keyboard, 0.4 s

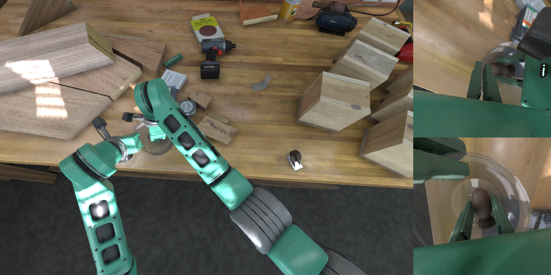R -197 576 239, -27 96 -4, -29 -4 96, 36. L -251 528 221, -3 78 62, 97 -12 20, 6. Base. Head -12 68. Camera 596, 0 93 37, 100 0 0

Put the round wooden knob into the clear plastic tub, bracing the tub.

R> a1 z15 L> x2
